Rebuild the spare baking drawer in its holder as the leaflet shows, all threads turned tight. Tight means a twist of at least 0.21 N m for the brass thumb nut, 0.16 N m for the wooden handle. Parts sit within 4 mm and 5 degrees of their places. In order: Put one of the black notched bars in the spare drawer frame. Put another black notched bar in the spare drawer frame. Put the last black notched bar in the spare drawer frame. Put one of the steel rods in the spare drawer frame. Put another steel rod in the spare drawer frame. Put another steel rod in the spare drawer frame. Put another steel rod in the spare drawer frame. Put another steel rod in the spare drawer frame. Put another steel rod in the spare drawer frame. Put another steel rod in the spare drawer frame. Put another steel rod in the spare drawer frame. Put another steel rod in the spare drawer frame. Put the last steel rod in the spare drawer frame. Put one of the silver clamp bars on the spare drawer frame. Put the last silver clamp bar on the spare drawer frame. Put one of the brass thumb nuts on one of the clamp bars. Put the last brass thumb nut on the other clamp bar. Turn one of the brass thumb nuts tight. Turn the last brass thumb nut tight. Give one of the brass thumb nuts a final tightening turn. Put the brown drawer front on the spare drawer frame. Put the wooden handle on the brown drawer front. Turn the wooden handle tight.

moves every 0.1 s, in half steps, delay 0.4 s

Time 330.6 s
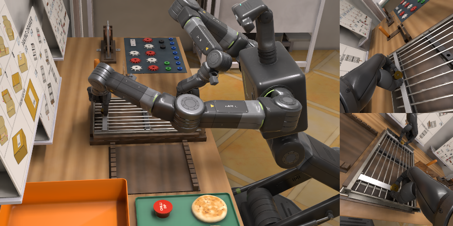C533 R529730616500600500400500506009t516530624i515564625m506545563r490543556l478542550e525659684 L454730607500600501524500403015t517474624i515433626m507455563r490457556l478458551e527696554

Lm500500505r500500504
Lm500501504r500500502l500500503
Lm500500502r500500502l500500502
Lm500500502
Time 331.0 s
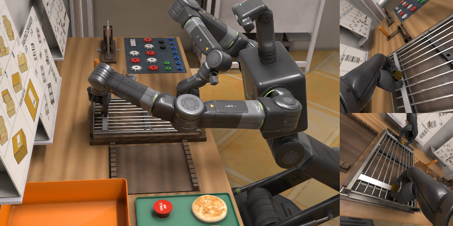C533 R529730616500600500400500506009t516530624i515564625m506545563r490543556l478542550e525659684 L454730607500600501524500403021t516478624i515428626m507456569r490459561l478459554e527696554

Lr500500502
Rt508535484 Ll501500501
hold
Ll501501501
hold
Rt505522492i503481494
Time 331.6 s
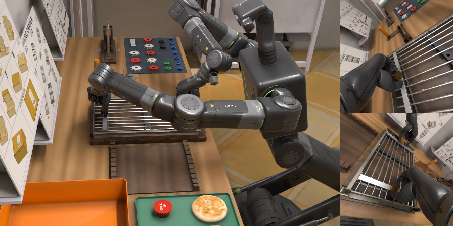C533 R529730616500600500400500506009t516530624i515564625m506545563r490543556l478542550e525659684 L454730607500600501524500403021t516478624i515428626m507456574r490459566l478460559e527696554

Rt501504499i501497499
Rt500499500i500501500
Rt501499500i500501500
Rt501499500i500502500
Rt501498500i500502500
Rt501492500i500507500m500499503r500499502l500499502
Rt500492500m500499507r500499504l500498505
Rt500495500i500503500m500499508r500497505l500499504
Rt499499500m500500506r500499506l501499505
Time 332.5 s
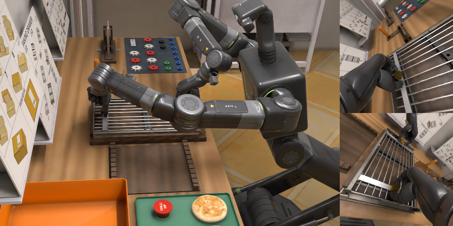C533 R529730616500600500400500506014t515527624i515567625m506545563r490543556l478542550e525659684 L454730607500600501524500403021t516478624i515428626m507456574r490459566l479461559e527696554

R501490504t500501500m500500505l501499504 Li500501499
R499470511500496500500r500500504l501499504 Li500501500
R493456523500490500500t500501500l500500502
R482458549500482500500r500500502l500500502 L504494502498500501500t499500500
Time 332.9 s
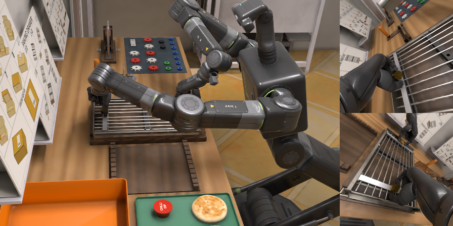C533 R529730616500600500400500506023t515520624i515573625m506543570r490540560l478540555e525659684 L454730607500600501524500403021t516478624i515428626m507456574r490459566l479461559e527696554

R472470572500474500500 L504494502498486501500
R463476592500466500500 L503496500498454501500
R460478602500462500500e549558667 L503498500500424500500
R458476606500460500500e571566663 L504496499501412502500
